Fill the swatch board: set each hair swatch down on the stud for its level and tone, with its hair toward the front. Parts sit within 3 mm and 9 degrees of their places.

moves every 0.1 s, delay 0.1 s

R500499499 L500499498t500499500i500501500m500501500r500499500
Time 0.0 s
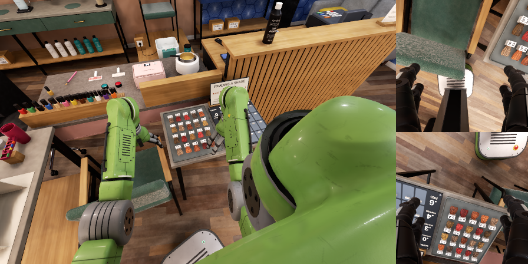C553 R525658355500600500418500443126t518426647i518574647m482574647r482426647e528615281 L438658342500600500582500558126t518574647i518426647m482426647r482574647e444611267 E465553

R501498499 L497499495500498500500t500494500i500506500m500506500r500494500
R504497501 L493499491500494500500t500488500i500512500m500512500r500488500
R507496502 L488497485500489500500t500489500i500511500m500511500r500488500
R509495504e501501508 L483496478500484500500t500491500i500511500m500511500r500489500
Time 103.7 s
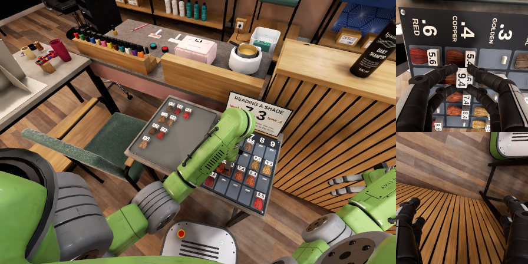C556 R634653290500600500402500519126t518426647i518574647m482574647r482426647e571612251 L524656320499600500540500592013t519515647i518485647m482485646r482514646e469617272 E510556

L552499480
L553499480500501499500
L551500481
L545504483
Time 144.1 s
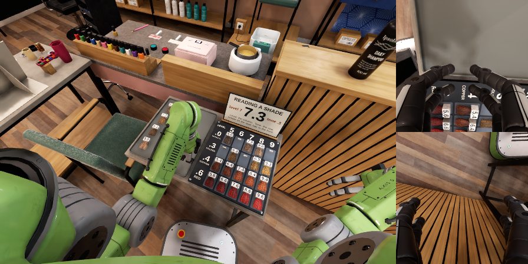C556 R634655290500600500402500519126t518426647i518574647m482574647r482426647e571614251 L485659332501600499538500592023t519519646i518481647m482481647r482519647e454619264 E510556

L450500526
L450500524
L449499523500499501500
L449499521500498501500
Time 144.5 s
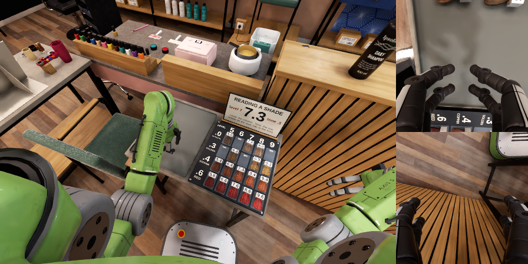C556 R634655290500600500402500519126t518426647i518574647m482574647r482426647e571614251 L464659343501600500537500593023t519519646i518481647m482481647r482519647e452618269 E510556

L449500520501498501500
L451501519
L456503516501499501500
L467506512501498501500
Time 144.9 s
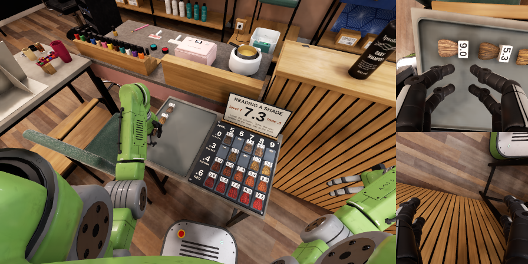C556 R634655290500600500402500518126t518426647i518574647m482574647r482426647e571614251 L444660351501600500535500594023t519519646i518481647m482481647r482519647e448616276 E510556

L481509506
L492508503
L497504501
hold
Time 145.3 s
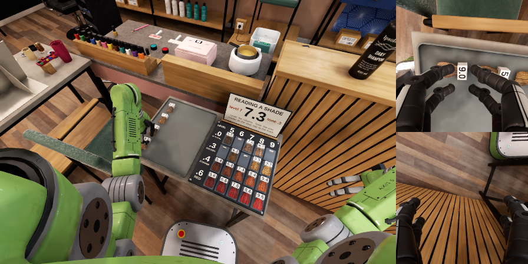C556 R634655289500600500402500519126t518426647i518574647m482574647r482426647e571614251 L437663354500600500533500594023t519519646i518481647m482481647r482519647e446617279 E510556

hold
hold
L499503499
L498507500
L499509500
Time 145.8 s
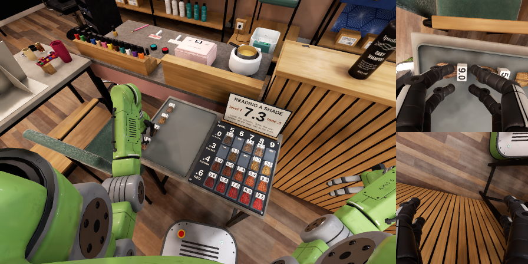C556 R634655290500600500402500519126t518426647i518574647m482574647r482426647e571614251 L436664354500600500533500594023t519519646i518481647m482481647r482519647e446617279 E510556

L499509499500501500500
L500507499
L500504499
L500502500
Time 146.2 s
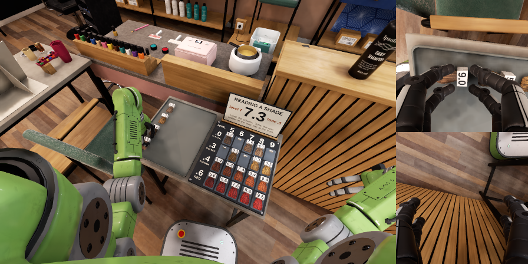C556 R634655290500600500402500519126t518426647i518574647m482574647r482426647e571614251 L436667354500600500534500594023t519519646i518481647m482481647r482519647e446619279 E510556

L499500500
hold
hold
Lt500498500i500503500m500503500r500497500
Lt500496500i500505500m500505500r500495500
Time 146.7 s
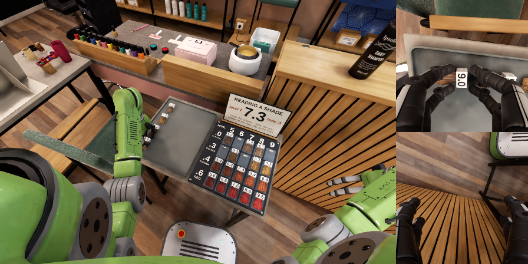C556 R634655290500600500402500519126t518426647i518574647m482574647r482426647e571614251 L436668354500600500534500594023t519519646i518481647m482481647r482519647e446619279 E510556

Li500505500
Lt500501500i500501500m500501500r500499500
Lt500499500i500503499m500503499r500497499
hold
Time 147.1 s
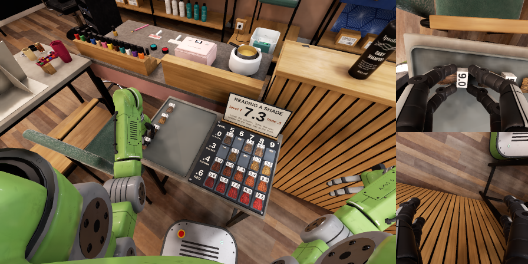C556 R634655290500600500402500519126t518426647i518574647m482574647r482426647e571614251 L436668354500600500534500594016t519516646i518485647m482484647r482516647e446619279 E510556

L500498499t500497500i500503499m500503499r500496499
L500492499m500503499r500497499
L501485499
L511478498t500499499
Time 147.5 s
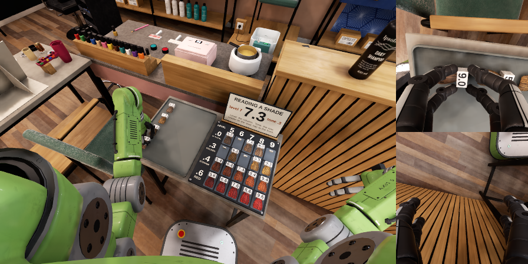C556 R634655289500600500402500519126t518426647i518574647m482574647r482426647e571614251 L436666354500600500534500594014t519516647i518486646m482485646r482514646e446619279 E510556

L524475496i500503499
L538482495
L549492494
L554499493
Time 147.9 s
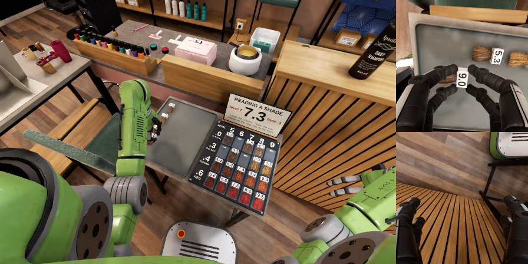C556 R634655290500600500402500519126t518426647i518574647m482574647r482426647e571614251 L448658353500600501534500594014t519516646i518486646m482485646r482514646e448615278 E510556

L554500493499501499500
L554500494500502499500
L554499494
L554500493500501499500
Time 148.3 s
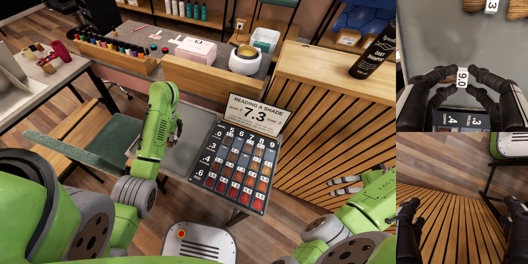C556 R634655290500600500402500519126t518426647i518574647m482574647r482426647e571614251 L471658350499600500536500593014t519516646i518486646m482485646r482514646e454616278 E510556

L554499493500501499500
L554500493
L554499494500501499500
L554499494500502499500
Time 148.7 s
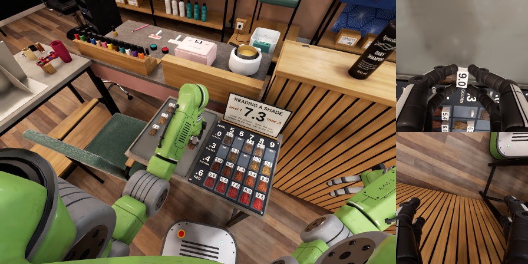C556 R634655290500600500402500519126t518426647i518574647m482574647r482426647e571614251 L494658348499600500537500593014t519516646i518486646m482485646r482514646e461617280 E510556

L554499494
L554499494500501499500
L554499493500501499500
L553499493
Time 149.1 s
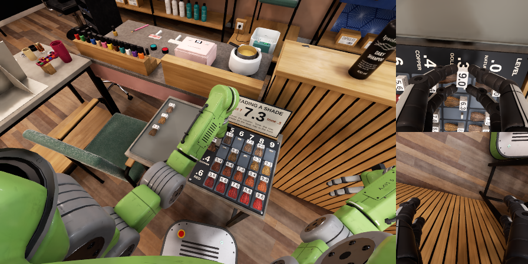C556 R634655289500600500402500519126t518426647i518574647m482574647r482426647e571614251 L518658345499600500539501592014t519516646i518486646m482485646r482514646e472616285 E510556

L553499494500501498500
L554499494501502498500
L554499494
L554499494500501499500
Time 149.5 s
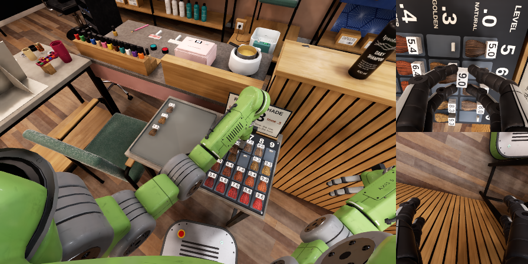C556 R634655289500600500402500519126t518426647i518574647m482574647r482426647e570614251 L541658342499600500541501591014t519516646i518486646m482485646r482514646e485613290 E510556

L554498494500501499500
L554498494
L552499495501501498500
L546504496501501498500
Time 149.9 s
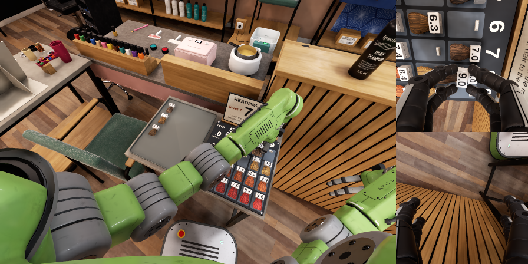C556 R634655289500600500402500519126t518426647i518574647m482574647r482426647e570614251 L564658339498600499542501591014t519516646i518486646m482485646r482514646e501605294 E510556

L537508496501501498500
L522511497
L508511499
L500508500
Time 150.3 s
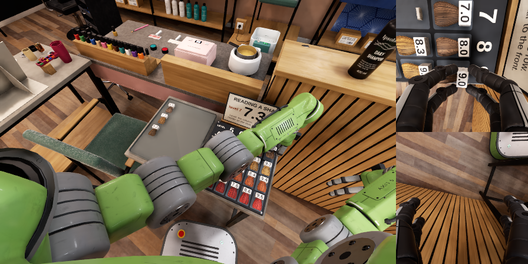C556 R633655289500600500402500519126t518426647i518574647m482574647r482426647e570614251 L577662338499600500543501590014t519516646i518486646m482485646r482514646e512594296 E510556

hold
hold
hold
hold
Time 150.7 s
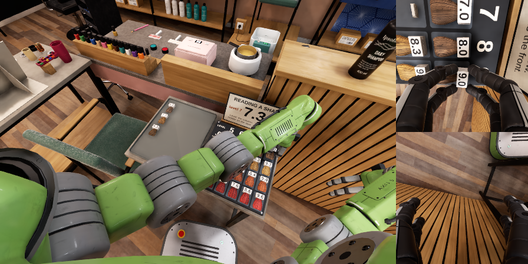C556 R633655289500600500402500518126t518426647i518574647m482574647r482426647e570614251 L577663338500600500543500590014t519516646i518486646m482485646r482514646e513594296 E510556

hold
L498498500
hold
hold
L498499499
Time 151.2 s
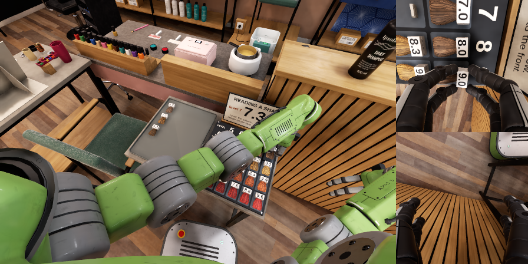C556 R633655289500600500402500519126t518426647i518574647m482574647r482426647e570614251 L577663338500600500543500590014t519516646i518486646m482485646r482514646e512594296 E510556

hold
L498499499
L498500499500498500500
L498502498500495500500
L498503498500495499500
L498504498500497499500
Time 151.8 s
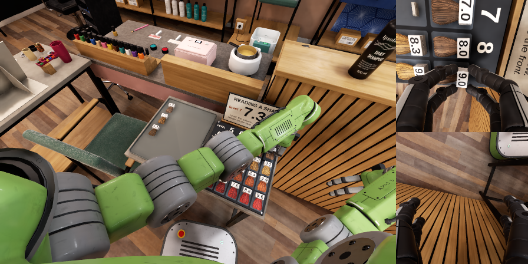C556 R633655289500600500402500519126t518426647i518574647m482574647r482426647e570614251 L577664338500600500539500592014t519516646i518486646m482485646r482514646e512594296 E510556

L498504499
L498505499
L499504499
hold
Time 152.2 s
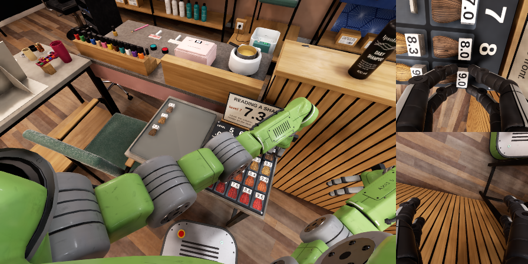C556 R633655289500600500402500519126t518426647i518574647m482574647r482426647e570614251 L577666338501600500537500593014t519516646i518486646m482485646r482514646e512595296 E510556

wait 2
Lt500499500i500501500m500501500r500499500
Lt500499500i500500501m500499500r500499500
Lt500501500i500499500r500501500
Lt500502500i500498500m500498500r500502500
Lt500503500i500497500m500498500r500503500
hold
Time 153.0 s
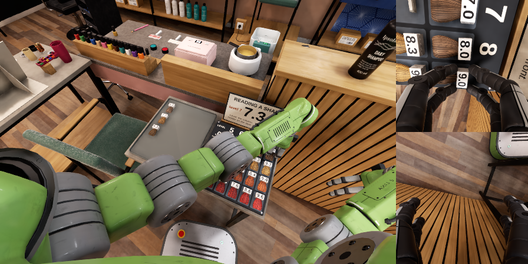C556 R633655289500600500402500519126t518426647i518574647m482574647r482426647e570614251 L577667338501600500537500593017t519518646i518485646m482484646r482516646e512595296 E510556

Lt500500499
Lt500499500i500498500
L498495499
L498488499
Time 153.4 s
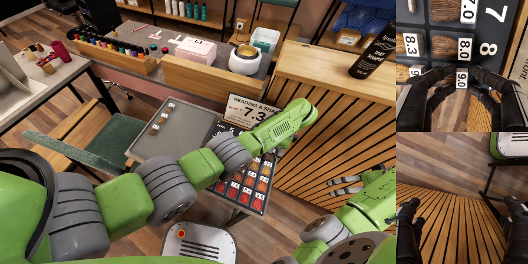C556 R633655289500600500402500519126t518426647i518574647m482574647r482426647e570614251 L577667338501600500537500593019t519518646i518483646m482483646r482517646e512595296 E510556

L491482502i500498500m500499500r500501500
L477481507t500501500m500498500r500502500
L462486513
L453493518
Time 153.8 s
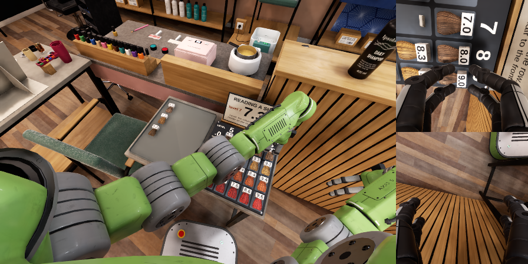C556 R633655289500600500402500518126t518426647i518574647m482574647r482426647e570614251 L571660341501600500537499593021t519518646i518481646m482481646r482519646e508599296 E510556

L448498520499499501500
L447500520
L447499520
L447500521
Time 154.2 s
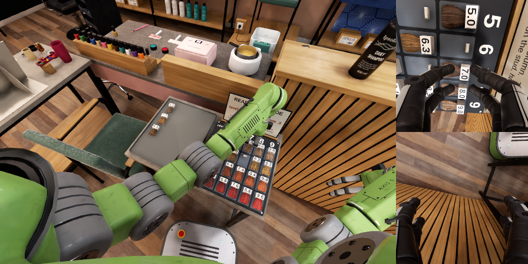C556 R634655289500600500402500518126t518426647i518574647m482574647r482426647e570614251 L551659349501600500536500593022t519519646i518481646m482481646r482519646e496608297 E510556

L447500521
L447500520500499501500
L447499520
L447500521
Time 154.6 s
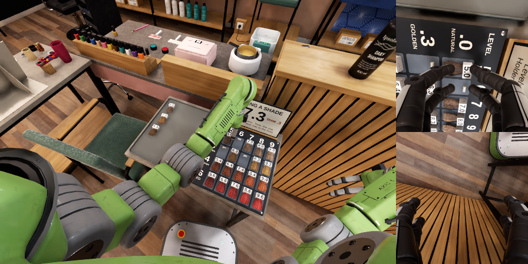C556 R634655289500600500402500519126t518426647i518574647m482574647r482426647e570614251 L532659357501600500536500593022t519519646i518481646m482481646r482519646e484612298 E510556

L447500521
L447500520
L448499520
L448499520
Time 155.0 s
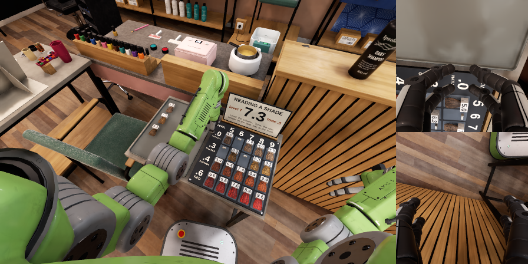C556 R634655289500600500402500519126t518426647i518574647m482574647r482426647e571614251 L508659367501600500535500593022t519519646i518481646m482481646r482519646e474613300 E510556

L448500520500499501500
L448500520
L448499520
L448499520
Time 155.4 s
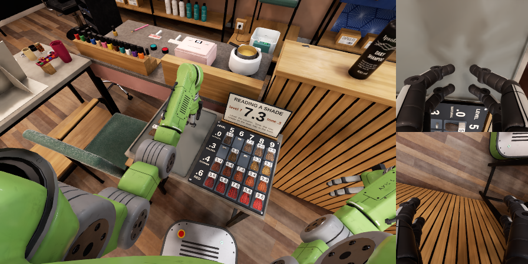C556 R634655289500600500402500519126t518426647i518574647m482574647r482426647e571614251 L486659376501600499535500594022t519519646i518481646m482481646r482519646e465613303 E510556

L448499520501499500500
L448499520
L451501518
L457503516
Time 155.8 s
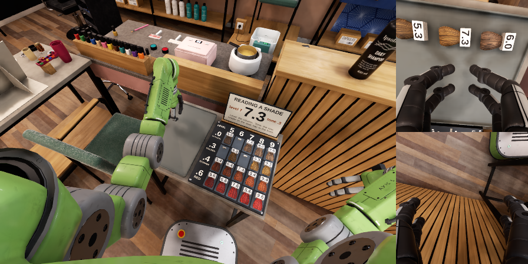C556 R634655289500600500402500519126t518426647i518574647m482574647r482426647e571614251 L465659384501600500534500594022t519519646i518481646m482481646r482519646e456611308 E510556

L468506512500499501500
L481508507
L492507502
Le499499498
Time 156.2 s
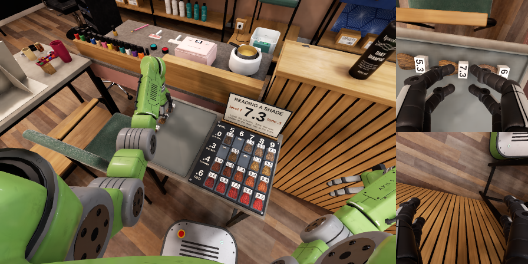C556 R634655289500600500402500519126t518426647i518574647m482574647r482426647e571614250 L454663389500600499533501594022t519519646i518481646m482481646r482519646e451609313 E510556

L500500499
L500499499501500500500
hold
L499500499
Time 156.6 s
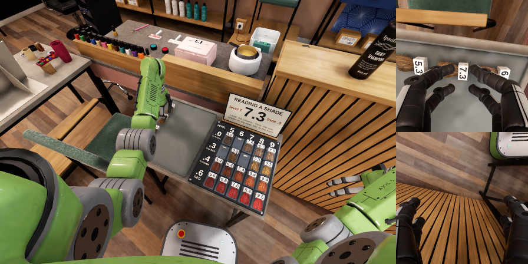C556 R634655289500600500402500519126t518426647i518574647m482574647r482426647e571614251 L453663389500600500533500594022t519519646i518481646m482481646r482519646e451609312 E510556

L499502500500501500500
L498506501500502500500
L498508501500502500500
L499509500
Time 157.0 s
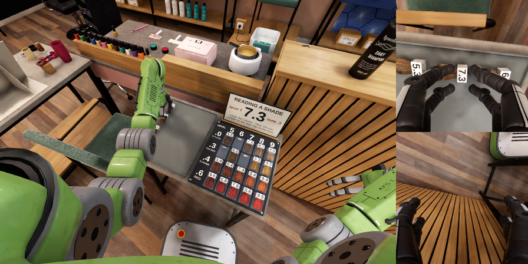C556 R634655289500600500402500519126t518426647i518574647m482574647r482426647e571614251 L453665390500600500535500594022t519519646i518481646m482481646r482519646e451609313 E510556

L499507499
L500505499
L500503499
L500501499
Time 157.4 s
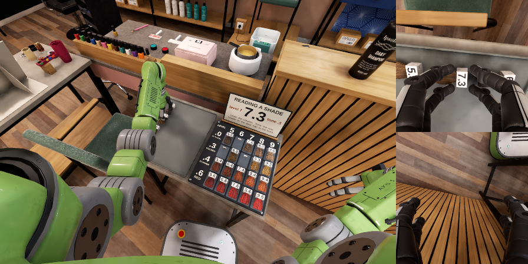C556 R634655289500600500402500519126t518426647i518574647m482574647r482426647e571614251 L453668390500600500535500593022t519519646i518481646m482481646r482519646e451610313 E510556

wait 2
L499499499
Lt500496500i500504500m500505500r500495500
hold
Lt500496500i500504500
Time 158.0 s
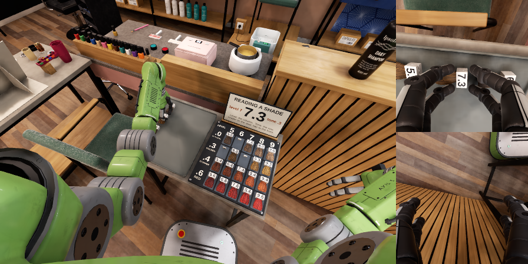C556 R634655289500600500402500519126t518426647i518574647m482574647r482426647e571614251 L453668390500600500535500594021t519518646i518482646m482481646r482519646e451611313 E510556

Li500503499m500503499r500497499
hold
hold
L499495499
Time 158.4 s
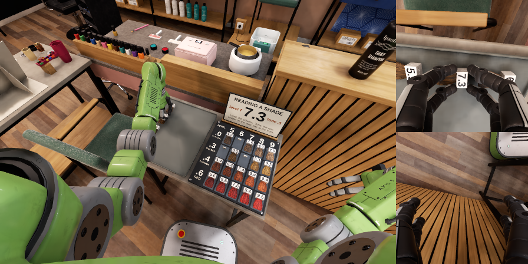C556 R634655289500600500402500519126t518426647i518574647m482574647r482426647e571614251 L453668390500600500535500594014t519515646i518485646m482485646r482515646e450611313 E510556

L499488499t500499499i500501500
L505480496
L516475489
L529478482
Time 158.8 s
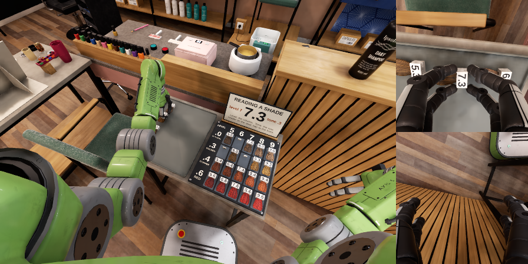C556 R634655289500600500402500519126t518426647i518574647m482574647r482426647e571614250 L454664389500600500535500594014t519515646i518485646m482485646r482515646e451609312 E510556

L540487475
L546496471499501500500
L548499470499502500500
L548500470
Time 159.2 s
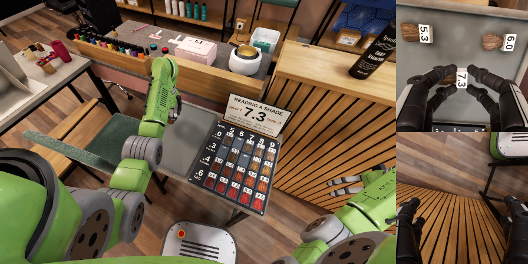C556 R634655289500600500402500519126t518426647i518574647m482574647r482426647e571614251 L469658380500600501536499593014t519515646i518485646m482485646r482515646e457611305 E510556

L548500470499501500500
L548500470
L548500470500502499500
L548500470
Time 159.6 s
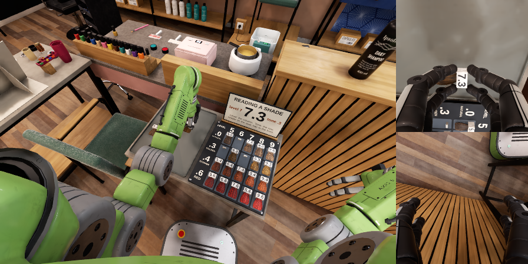C556 R634655289500600500402500519126t518426647i518574647m482574647r482426647e571614251 L489657368499600500537500593014t519515646i518485646m482485646r482515646e464614297 E510556

L547500470
L547499471499501499500
L547500471499502500500i500502499
L547499471
